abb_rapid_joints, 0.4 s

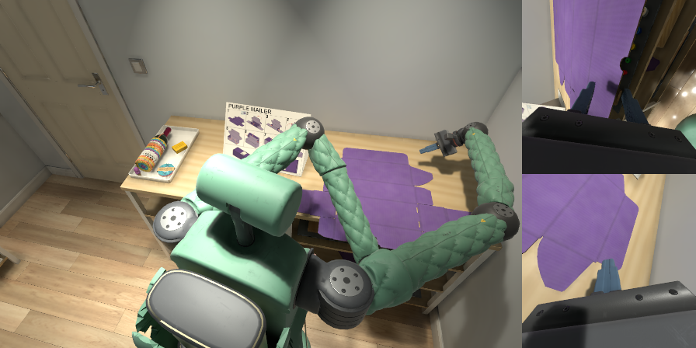R joints 84 45 -89 52 -43 86 -143, 967 -429 917, -8 74 -67, 59 58 56, 0. L joints 98 -21 -115 115 -122 107 60, 447 -290 837, 78 16 -61, -59 -12 -80, 49. Torso joints 607. Base. Camera -230 -231 1902, 59 33 -74, 42 -90 -7
T_ROB_R: MoveAbsJ [84.3,45.1,-89.5,52.2,-43.5,85.7,-143.4], vmax, fine, tool0;
T_ROB_R: g_MoveTo 0.0;
T_ROB_L: MoveAbsJ [98.2,-21.2,-115.2,114.7,-122.3,107.3,60.4], vmax, fine, tool0;
T_ROB_L: g_MoveTo 49.1;
Set_torso [607.0];
Set_base [0.0,0.0,0.0];

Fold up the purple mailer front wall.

T_ROB_R: MoveAbsJ [84.0,39.2,-88.4,42.0,-44.5,91.4,-153.6], vmax, fine, tool0;
T_ROB_R: g_MoveTo 0.1;
T_ROB_L: MoveAbsJ [97.7,-21.1,-119.3,112.3,-125.3,105.6,60.0], vmax, fine, tool0;
T_ROB_L: g_MoveTo 57.1;
Set_base [-0.2,-0.1,-0.1];
